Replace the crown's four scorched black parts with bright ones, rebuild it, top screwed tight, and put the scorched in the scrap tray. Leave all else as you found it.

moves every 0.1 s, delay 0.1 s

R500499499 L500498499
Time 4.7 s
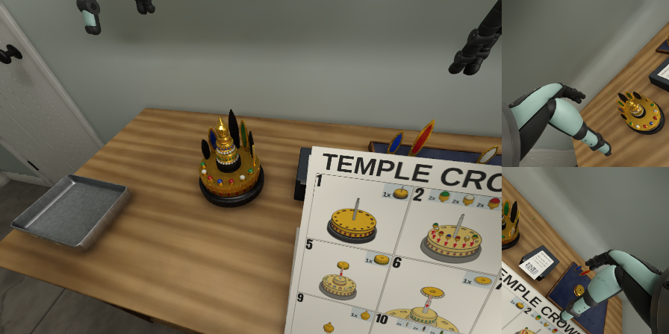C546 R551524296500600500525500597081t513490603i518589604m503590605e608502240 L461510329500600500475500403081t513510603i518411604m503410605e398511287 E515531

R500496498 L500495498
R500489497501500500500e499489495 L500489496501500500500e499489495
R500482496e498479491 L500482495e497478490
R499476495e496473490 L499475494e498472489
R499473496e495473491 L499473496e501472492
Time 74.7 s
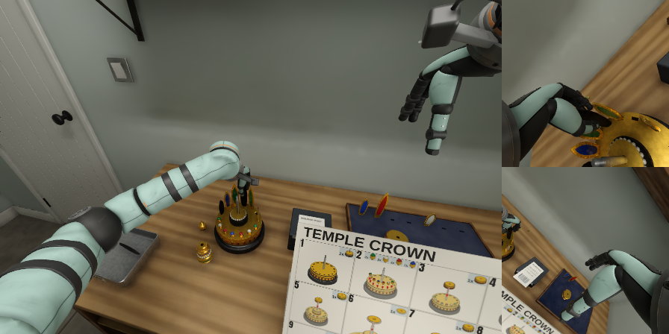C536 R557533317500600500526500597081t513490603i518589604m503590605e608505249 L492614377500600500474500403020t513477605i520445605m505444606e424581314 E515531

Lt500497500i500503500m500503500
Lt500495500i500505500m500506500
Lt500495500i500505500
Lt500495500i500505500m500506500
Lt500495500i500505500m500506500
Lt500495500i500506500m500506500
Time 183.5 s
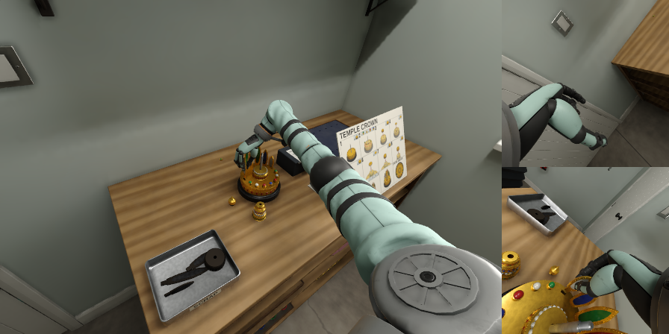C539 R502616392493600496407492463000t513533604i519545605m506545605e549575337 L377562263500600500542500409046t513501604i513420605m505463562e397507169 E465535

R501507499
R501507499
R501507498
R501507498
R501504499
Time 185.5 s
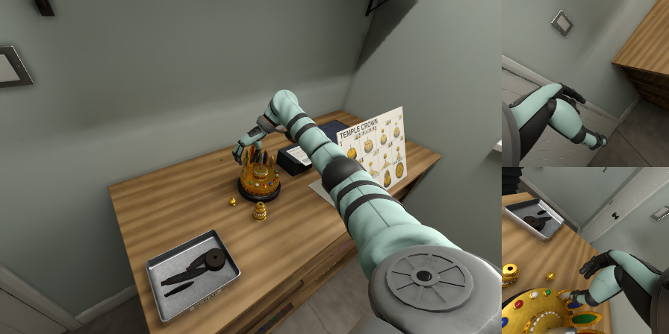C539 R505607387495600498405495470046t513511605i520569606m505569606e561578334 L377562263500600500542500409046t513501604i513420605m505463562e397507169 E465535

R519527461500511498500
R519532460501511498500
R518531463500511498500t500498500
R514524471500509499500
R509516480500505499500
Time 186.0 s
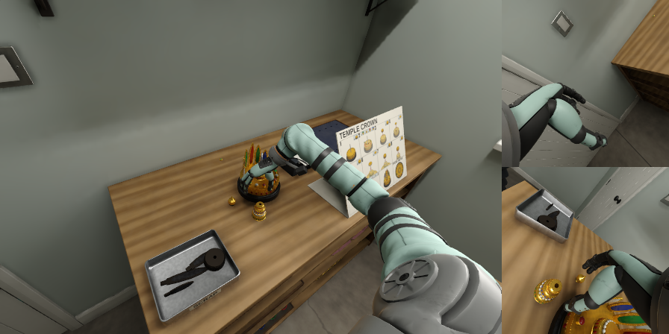C539 R513622368499600500401499490064t513501605i520578606m506577606e584591319 L376562263500600500542500409046t513501604i513420605m505463562e397507169 E465535

R505508490499502499500
R502502496
hold
hold
hold
hold
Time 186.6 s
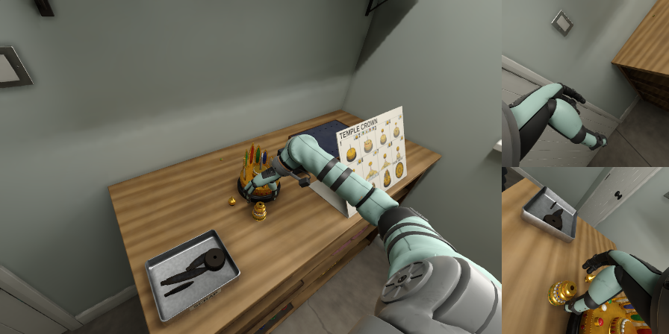C539 R515624365500600500400500491064t512501605i520578606m506577606e586592317 L376562263500600500542500409046t513501604i513420605m505463562e397507169 E465535

R501510500m500499500
R501522501t500505500i500498500m500497499
R501527501t501500500i500501500m500500499
R500528500501500500500t500505500i500498500m500498500
R500528499t500499500i500500499m500502501
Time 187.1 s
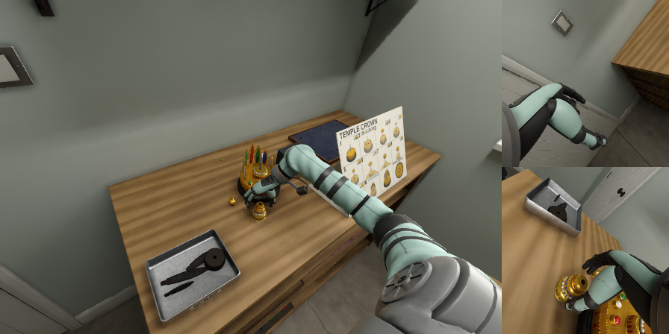C539 R515636366500600500400500491061t513503605i520577606m505576605e583597314 L376562263500600500542500409046t513501604i513420605m505463562e397507169 E465535

R500525499i500499500
R500514499m500501500
hold
R501499499
hold
hold
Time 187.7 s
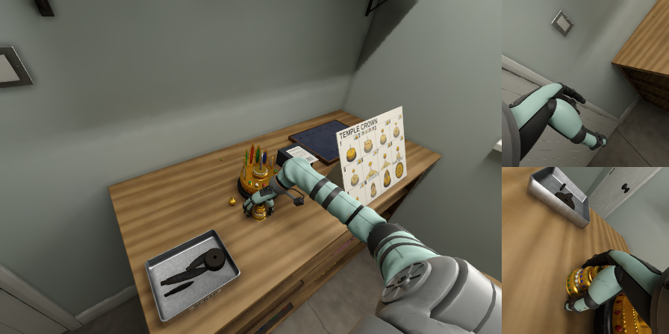C539 R515644366500600500400500491061t513503605i520576606m506576605e581601312 L376562263500600500542500409046t513501604i513420605m505463562e397507169 E465535

hold
hold
R500498500
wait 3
Re504493504
Re513477511
Re516466516
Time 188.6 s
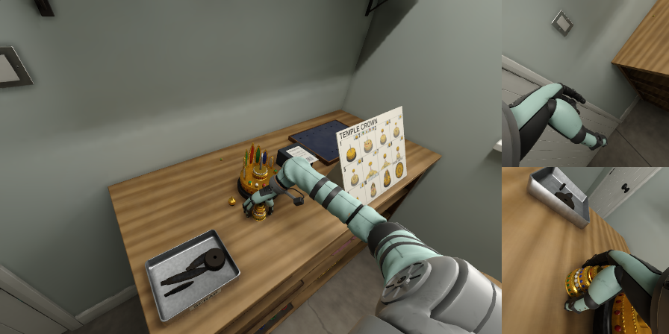C539 R515644366500600500400500491061t513503605i520576606m505576605e582599313 L376562263500600500542500409046t513501604i513420605m505463562e397507169 E465535

Re513462517
R500498499e508462517
Re504463516
Re500466514
Re497468513
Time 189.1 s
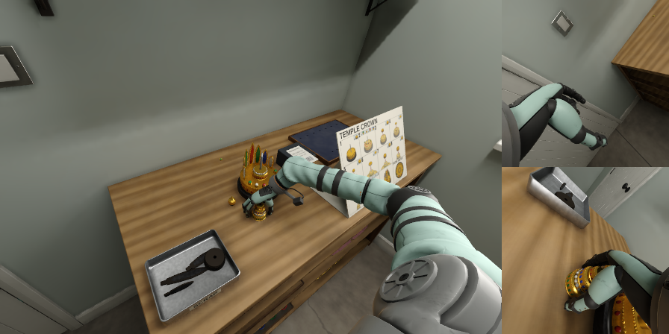C539 R515644366500600500400500491061t513502605i520576606m506576605e588579322 L376562263500600500542500409046t513501604i513420605m505463562e397507169 E465535

Re495471512
Re493474511
Re491475510
Re489477510
R501499499e489479509
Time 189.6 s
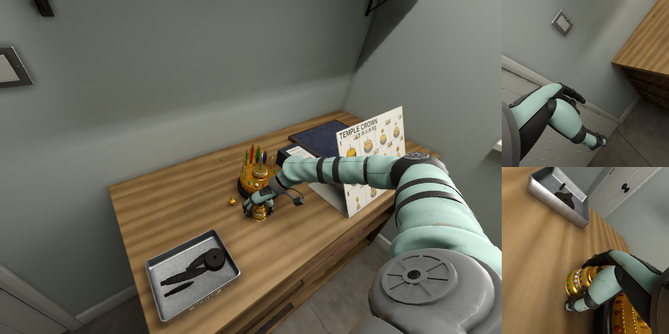C539 R515644366500600500400500491061t513502605i520576606m506576605e584561330 L376562263500600500542500409046t513501604i513420605m505463562e397507169 E465535

R501499499e489482508
Re490485506
R501498499
hold
hold
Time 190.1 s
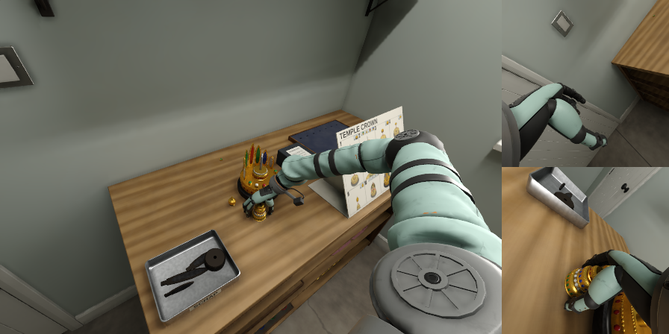C539 R515644366500600500400500491061t513502605i520576606m506576605e581555332 L376562263500600500542500409046t513501604i513420605m505463562e397507169 E465535

hold
Rt500501500i500499500m500497500
Rt500503500i500496500m500495500
Rm500495500
Rt500503500i500496500m500495500
Rt500503500i500496500m500495500
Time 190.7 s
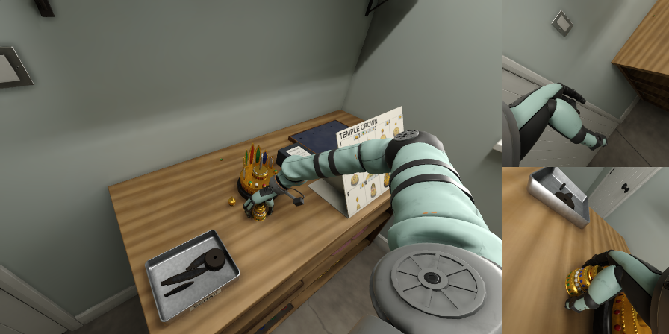C539 R515644366500600500400500491055t513505605i520573606m505572605e581555332 L376562263500600500542500409046t513501604i513420605m505463562e397507169 E465535

Rt500503500i500496500m500495500
Rt500503500i500496500m500495500
Rt500503500i500496500m500500499
Rt500503500i500495500m500501500
Rt500503500i500495500
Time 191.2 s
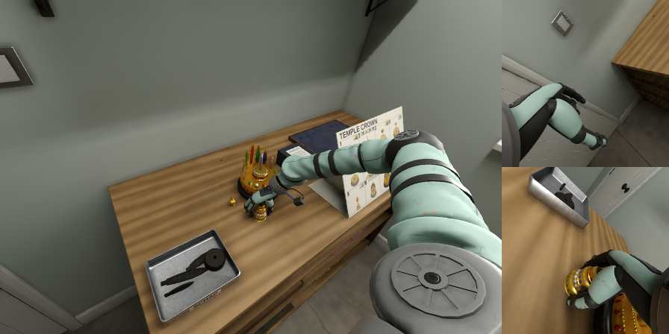C539 R515644366500600500400500491046t513508605i520567606m505567605e581555332 L376562263500600500542500409046t513501604i513420605m505463562e397507169 E465535

Rt500499500i500495500
Rt500502500i500498500m500498500
Rt500509499i500496499m500495499
Rt501516498i500494498m500492498
R500496499t501517497i499492498
R500485499500501500500t502518497i499490498m500492498e506495497
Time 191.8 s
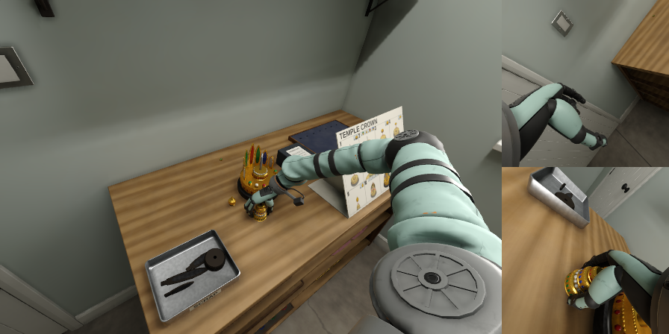C539 R515644366500600500400500491042t512510605i520564605m505566605e581555332 L376562263500600500542500409046t513501604i513420605m505463562e397507169 E465535

R500472501500504500500e510490495
R501462506500518500500e514479492
R501456512500532500500e511466492
R501459514500535500500
R500464513500534500500
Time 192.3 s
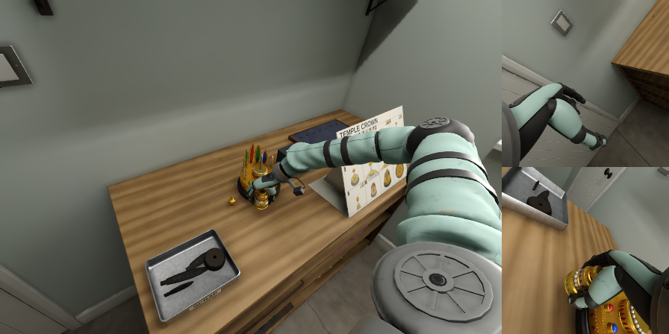C539 R515629369501600500402500518041t513511604i520564605m506565605e586545329 L376562263500600500542500409046t513501604i513420605m505463562e397507169 E465535

R500469512499534500500
R500468513499534501500
R500467514500534500500
R501464516501538500500
R501460518501543500500
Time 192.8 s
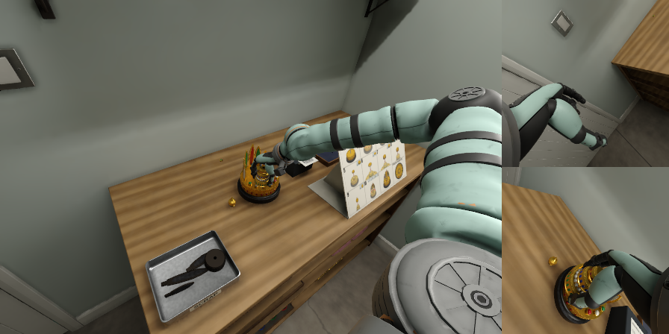C539 R515610378500600499438501579041t513511604i520564605m506565605e586531326 L376563263500600500542500409046t513501604i513420605m505463562e397507169 E465535

R500458519500544499500e482486506
R500458519500545499500e474484509
R500457518500545499500e469483510
R500456518500545499500
R501459517500545499500
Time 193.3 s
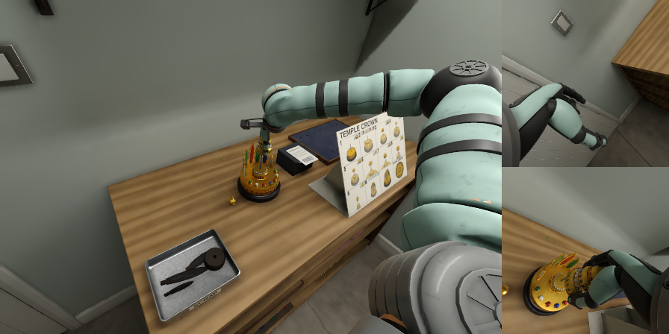C539 R516589388499600500510500600041t513511604i520564605m506565605e577524328 L377562263500600500543500409046t513501604i513420605m505463562e397507169 E465535

R501462517500545499500
R500482516499541499500
R499510513499534499500
R499534508500522498500
R500548502500509499500
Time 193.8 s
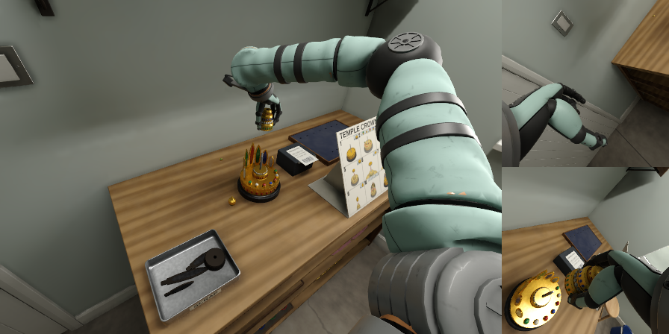C539 R516578398499600500577501563041t513511604i520564605m506565605e554519334 L377562263500600500542500409046t513501604i513420605m505463562e397507169 E465535

R501545499
R502532498
R502517497
hold
R500499499
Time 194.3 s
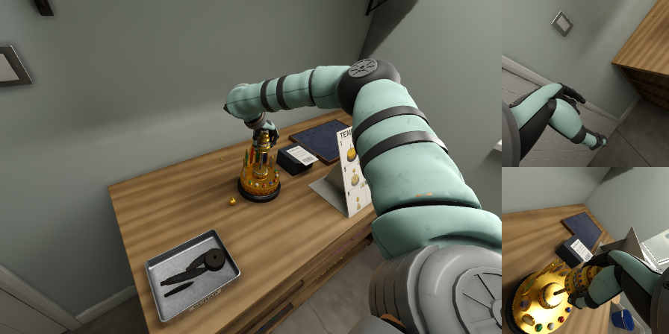C539 R516598398500600500582500557041t513511604i520564605m506565605e549528337 L377562263500600500542500409046t513501604i513420605m505463562e397507168 E465535

hold
hold
R501502499
R501507499
R500510499e493505502
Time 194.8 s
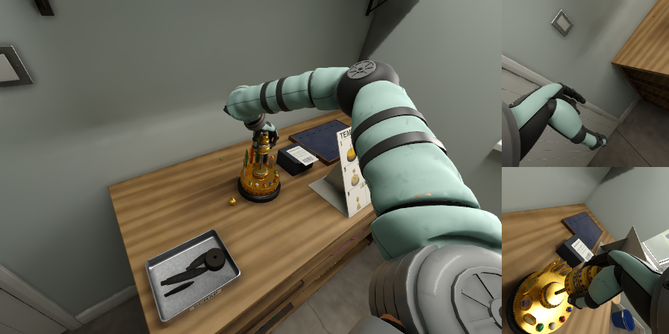C539 R516599398500600500582500557041t513511604i520564605m506565605e549528337 L377562263500600500542500409046t513501604i513420605m505463562e397507169 E465535

R500511499e494506502
R500510499e495506502
R501510499
R501510499
R501511499
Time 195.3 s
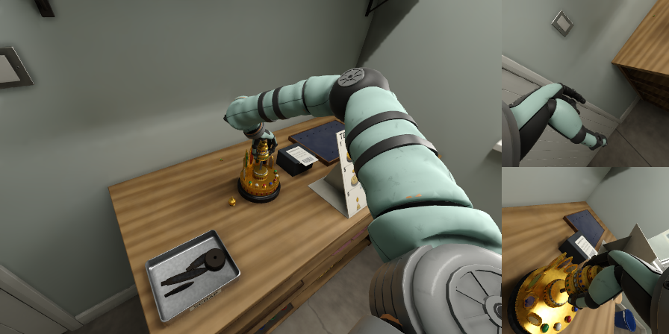C539 R516606398500600500582500557041t512511604i520564605m506565605e547531338 L376562263500600500542500409046t513501604i513420605m505463562e397507169 E465535

R500510500
R500510499
R500511499
R500513500
R500514499
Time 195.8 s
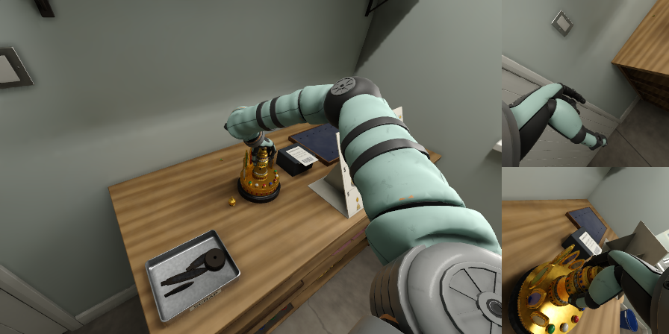C539 R516613398500600500582500557041t512511604i520564605m505565605e546535339 L376562263500600500542500409046t513501604i513420605m505463562e397507169 E465535

R500513499t504517498
R500509500
hold
R500498499
hold
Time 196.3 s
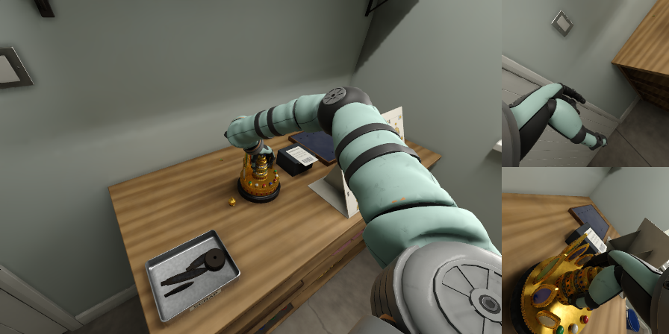C539 R516620399500600500582500557041t512511605i520564605m505565605e544539340 L376562263500600500542500409046t513501604i513420605m505463562e397507169 E465535

Rt503515498i499491499m500493499
Rt501507500i499496500m500497500
Rt500499500i500501500m500501500
R500497500
R500496499t500498500i500502500m500502500
R501488499t500498500i500502500m500502500
R501476499t500496500i500504500m500503500
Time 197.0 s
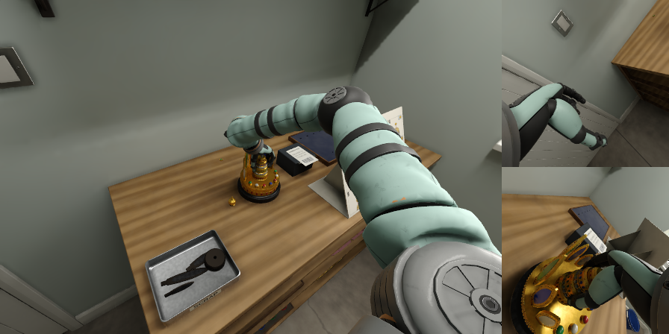C539 R516619398500600500582500557046t512509605i520566605m505568605e545538340 L376563263500600500542500409046t513501604i513420605m505463562e397507169 E465535

R501466499t500496500i500506500m500505500
R501459498
R500455498500499500500t501499500
R499454498499498500500
R491468491497486502500i500501500
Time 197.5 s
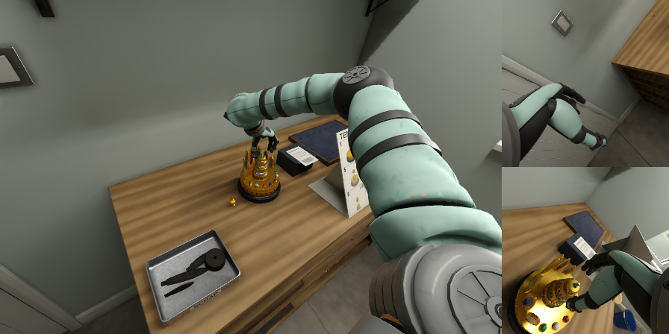C539 R516598398499600500581500558055t513505605i520572605m505573605e550527337 L376562263500600500542500409046t513501604i513420605m505463562e397507169 E465535

R479489481494469506500
R473502476491460507500
R472508475489458506500e516505499
R471511475488458505500
R469514475488458504500
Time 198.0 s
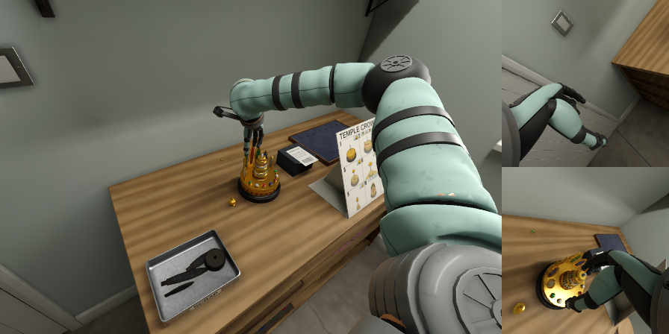C539 R505595389495599486539515591055t513505605i520573605m505573605e559526336 L376562263500600500542500409046t513501604i513420605m505463562e397507169 E465535

R473526478489463502500
R478541482490469500500
R485551487493479500500
R493555493497490501500
R499547497
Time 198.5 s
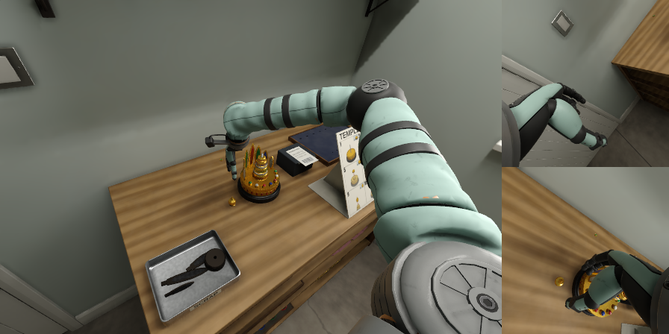C539 R492613378509594467479534592055t513505605i520573605m505573605e556537339 L376563263500600500542500409046t513501604i513420605m505463562e397507169 E465535

R501535498
R501520498
hold
R501500499
Re498498500
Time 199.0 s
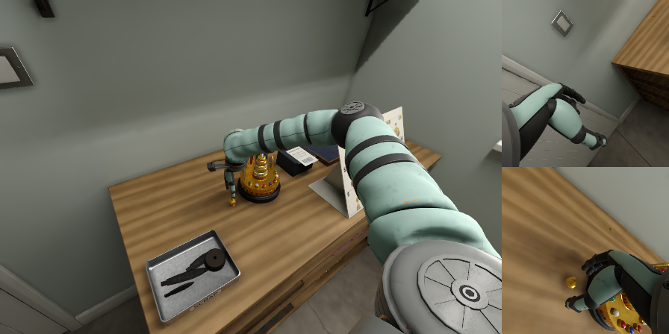C539 R491629377509594467476534591055t513505605i520573605m505573605e553546340 L376563263500600500542500409046t513501604i513420605m505463562e397507169 E465535

hold
hold
R501503500t500501500i500499500m500499500
R501507501t500504500i500495500m500495500
R502508500
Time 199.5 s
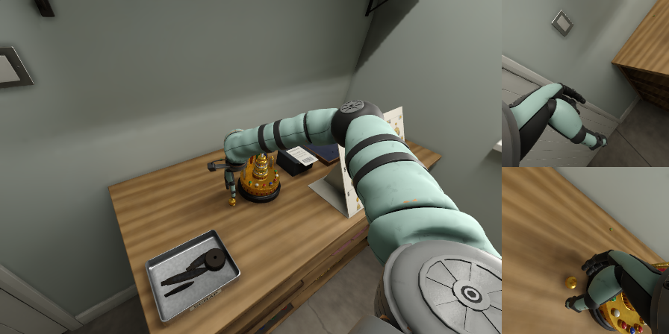C539 R491629377508594467476534591055t513505605i520573605m505573605e553546340 L376562263500600500542500409046t513501604i513420605m505463562e397507169 E465535

R501508500t500504500i500495500m500495500
R501508500t500504500i500496500m500496500
R501508499t500504500
R501508499
R501510499t500508499i500496499m500496499
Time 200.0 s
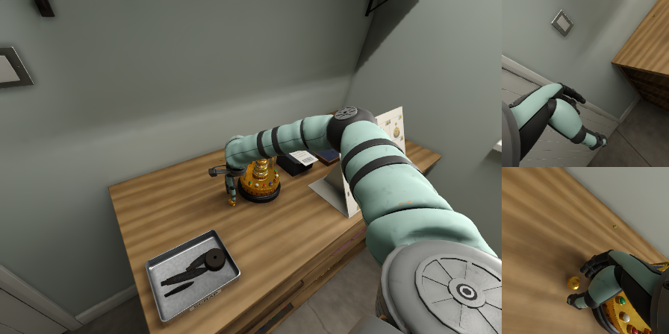C539 R491635378509594467476534591043t513511605i520566605m505566605e552549340 L377562263500600500542500409046t513501604i513420605m505463562e397507169 E465535

R501514499t500501500i500499500m500499500
R501517499i500501500m500501500
R500511500
Ri500501500
hold
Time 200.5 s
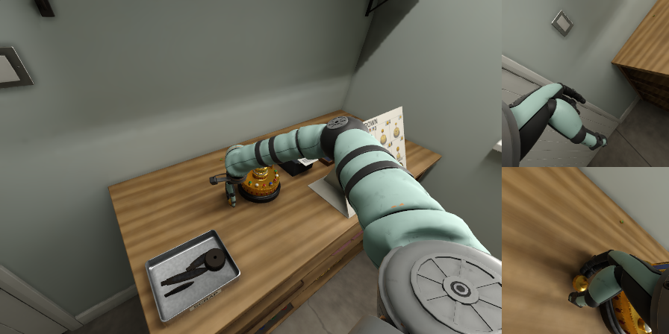C539 R491642378509594467476534591038t513513605i520564605m505565605e550554341 L377562263500600500542500409046t513501604i513420605m505463562e397507169 E465535

Ri500503501
Rt500503500i500499501m500498501
Rt500505500i500496501m500496501
Rt500505500i500495500m500495500
R501500498t500505500i500494500m500494500
Rt499505500i500494500m500494500
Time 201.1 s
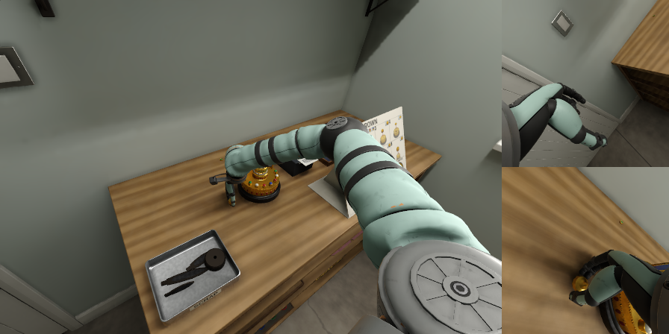C539 R491642378508594467476534591031t513517605i520560606m505561606e550554341 L376562263500600500542500409046t513501604i513420605m505463562e397507169 E465535

Rt499505500i500494500m500495500
Rt500505500i500494500m500494500
Rt500502499i500498499m500499499
Rt501511497i500495498m500495498
Rt502520494i499491497m500492496
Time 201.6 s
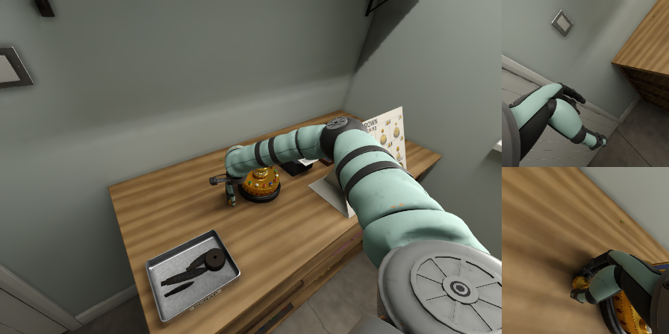C539 R491643378509594467476534591024t512520605i520555606m505556606e550554341 L377562263500600500542500409046t513501604i513420605m505463562e397507169 E465535

R501496499t503525491i498488496m499488495
R501486499
R501472499t502523492i498487496m499488495
R501457499
R500447500m500488495e507470498
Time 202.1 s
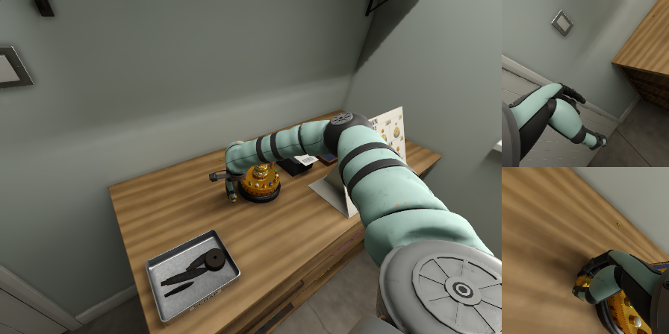C539 R492637377508594467476534591016t514525603i520552605m504555605e552550340 L377562263500600500542500409046t513501604i513420605m505463562e397507169 E465535

R500442500500499500500
R501440500499496500500
R504443502499487499500
R506449504499476499500
R508466506500466500500
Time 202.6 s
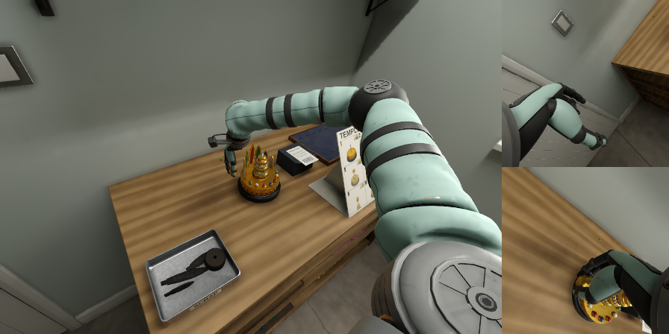C539 R492607378512594468468534588016t514525604i520552605m504555605e558535338 L377562263500600500542500409046t513501604i513420605m505463562e397507169 E465535

R509484507500460500500
R510494508500458500500
R511498508500457500500
R511499507500456500500
R511499506500456500500e493510503
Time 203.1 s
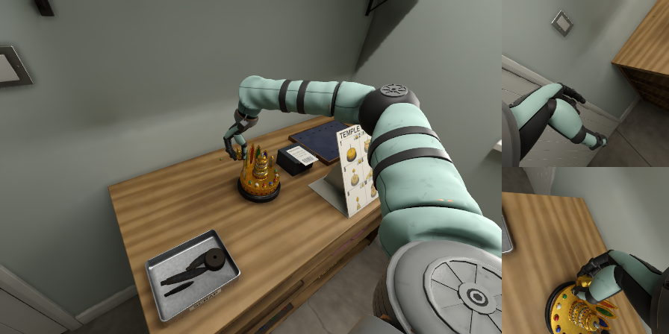C539 R497597383530594484417534543016t514525604i520552605m504555605e563538338 L377562263500600500542500409046t513501604i513420605m505463562e397507169 E465535

R511498506500457500500t500521492
R512498506500457500500
R512499506501456500500
R512499507501456499500
R513499507500457499500
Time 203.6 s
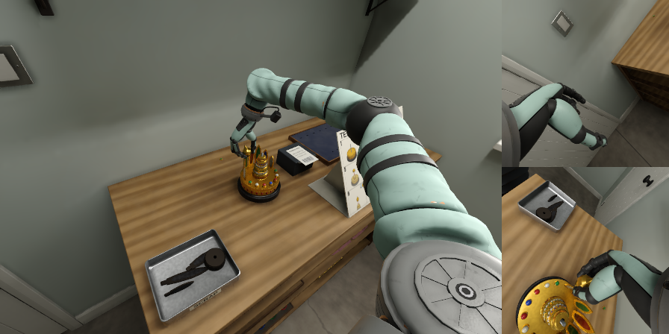C539 R504597388530594515415534459016t513525604i520552605m504555605e557545340 L377562263500600500542500409046t513501604i513420605m505463562e397507169 E465535

R513499507500457499500
R513498507501457499500
R513498507501457500500
R513498507501457500500e484501501
R513498508501457499500
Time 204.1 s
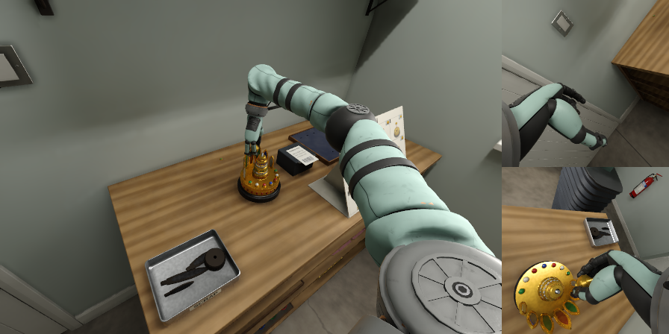C539 R511598393509594532473533410016t513525604i520552605m504555605e549548340 L377562263500600500542500409046t513501604i513420605m505463562e397507169 E465535

R513498508501458499500
R512499507501461499500
R510498505501470499500
R507498503501480499500
R503498501501490499500
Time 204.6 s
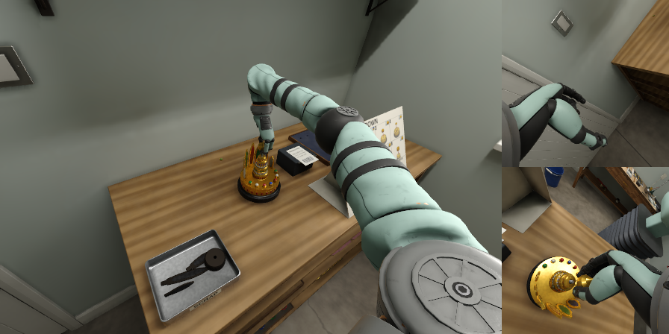C539 R516598397487594531533534412016t513525604i520551605m504555605e546549341 L377562263500600500542500409046t513501604i513420605m505463562e397507169 E465535

R501498500
hold
hold
hold
hold
R501498498
